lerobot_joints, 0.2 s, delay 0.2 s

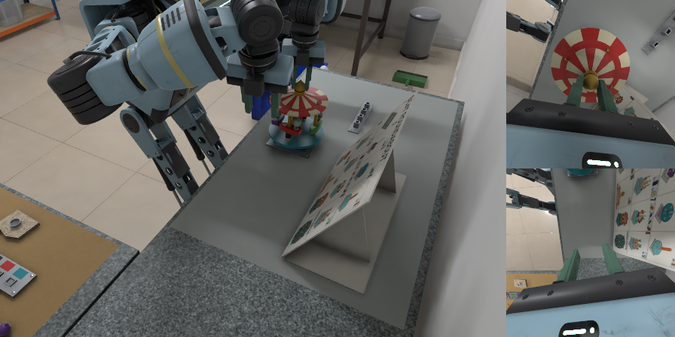R joints 124 64 -76 98 -67 106 -60, 454 -344 1129, -6 25 -97, 98 18 -2, 42. L joints 116 15 -87 107 -86 93 -158, 403 1 997, 0 0 -100, 94 34 0, 26. Torso joints 436. Base. Camera 741 -928 1549, -35 66 -66, 88 47 0
{"right_j1.pos": 123.6, "right_j2.pos": 64.2, "right_j3.pos": -75.8, "right_j4.pos": 98.1, "right_j5.pos": -67.2, "right_j6.pos": 106.2, "right_j7.pos": -59.6, "right_grip.pos": 38, "left_j1.pos": 116.2, "left_j2.pos": 14.8, "left_j3.pos": -87.2, "left_j4.pos": 106.6, "left_j5.pos": -86.4, "left_j6.pos": 92.8, "left_j7.pos": -158.1, "left_grip.pos": 24, "t1.pos": 436.3, "forward.pos": 0.0, "left.pos": 0.0, "turn_left.pos": 0.0}

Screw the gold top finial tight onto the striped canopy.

{"right_j1.pos": 123.6, "right_j2.pos": 64.2, "right_j3.pos": -75.8, "right_j4.pos": 98.1, "right_j5.pos": -67.2, "right_j6.pos": 106.2, "right_j7.pos": -59.5, "right_grip.pos": 38, "left_j1.pos": 116.8, "left_j2.pos": 14.7, "left_j3.pos": -87.9, "left_j4.pos": 106.8, "left_j5.pos": -86.1, "left_j6.pos": 92.1, "left_j7.pos": -164.0, "left_grip.pos": 33, "t1.pos": 436.0, "forward.pos": 0.1, "left.pos": -0.1, "turn_left.pos": 0.0}
